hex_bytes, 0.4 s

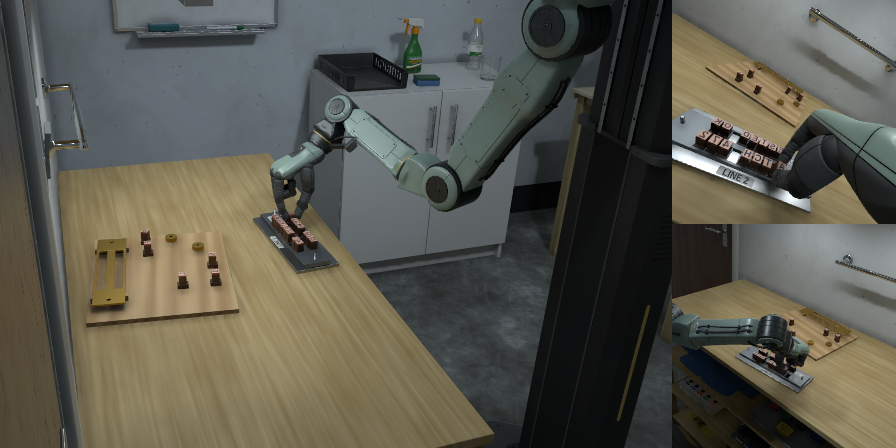R -75 726 1564, -1 99 -14, -95 -6 -31, 2, tips 19 40 148, 21 70 150, 8 54 75, -13 52 67. Base. Camera 774, 2 43 90, 100 -4 0

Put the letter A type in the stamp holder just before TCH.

8397F982E7C26717CCFFF800800800800800800800800800800800800800800800
